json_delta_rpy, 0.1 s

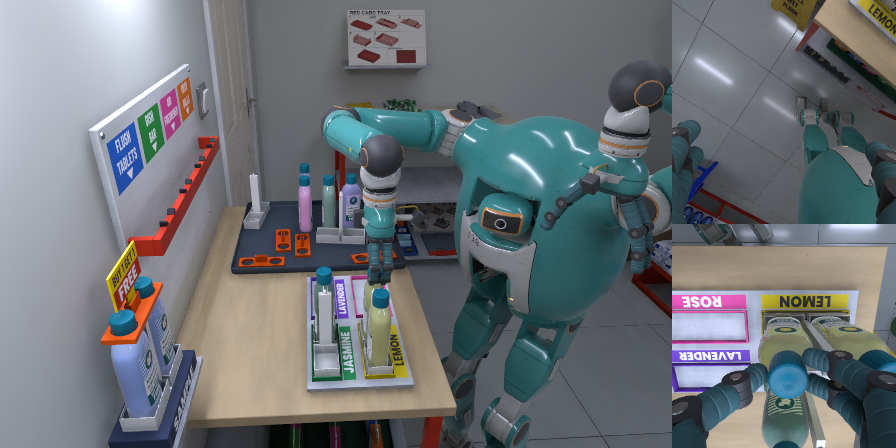R 470 -28 179, 2 1 -100, 49 87 2, 27, tips 0 -21 144, 12 23 146, -12 23 146. L 271 255 316, 0 0 -100, 0 -100 0, 126, tips 0 75 145, 12 -74 147, -12 -74 147. Base. Camera 956 521 676, -51 -72 -47, -81 58 0

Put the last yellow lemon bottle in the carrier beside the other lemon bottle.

{"right": {"position": {"x": -0.4, "y": -1.5, "z": 8.2}, "grip": 0.29, "thumb": {"thumb_x": 0.0, "thumb_y": 4.3, "thumb_z": 1.0}, "index": {"index_x": 0.0, "index_y": -4.4, "index_z": 1.0}, "middle": {"middle_x": 0.0, "middle_y": -5.2, "middle_z": 1.1}}}
